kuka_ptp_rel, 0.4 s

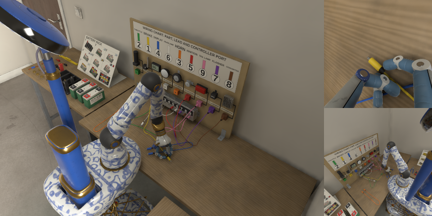R joints 19 37 15 137 -74 44 -7, 321 -154 8, -16 -52 -84, 25 80 -55, 29, tips 0 28 102, 16 10 133, -17 9 132. Torso joints 525. Base. Camera -415 -755 1236, 56 50 -66, 67 -74 1

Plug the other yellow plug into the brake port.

PTP_REL {A1 -0.07, A2 0.14, A3 -0.07, A4 0.00, A5 -0.16, A6 -0.05, A7 0.21}
GRIP(16.5)
SET_index({index_x -9.8, index_y -4.8, index_z 1.3})
SET_middle({middle_x 9.2, middle_y -5.3, middle_z 1.5})
